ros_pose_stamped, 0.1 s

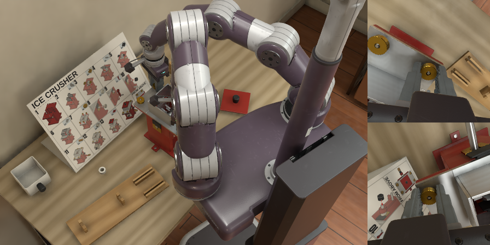R 493 49 173, -1 0 -100, -100 -4 1, 24. L 288 77 178, 0 1 -100, -60 80 1, 25. Base. Camera -363 520 1364, 47 -32 -83, -57 -82 0
right_pose: {position: {x: 0.4929, y: 0.0488, z: 0.1734}, orientation: {x: 0.721, y: -0.692, z: -0.001, w: 0.003}}
right_gripper: {position: 0.0243}
left_pose: {position: {x: 0.2885, y: 0.0769, z: 0.1775}, orientation: {x: 0.315, y: -0.949, z: -0.003, w: 0.000}}
left_gripper: {position: 0.0248}
base: {forward: 0.0000, left: 0.0000, turn_left: 0.000}

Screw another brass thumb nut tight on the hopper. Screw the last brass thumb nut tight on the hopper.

right_pose: {position: {x: 0.4916, y: 0.0497, z: 0.1735}, orientation: {x: 0.522, y: -0.853, z: -0.002, w: 0.003}}
right_gripper: {position: 0.0003}
left_pose: {position: {x: 0.2890, y: 0.0765, z: 0.1771}, orientation: {x: 0.063, y: -0.998, z: 0.000, w: 0.003}}
left_gripper: {position: 0.0000}
base: {forward: 0.0000, left: 0.0001, turn_left: 0.000}
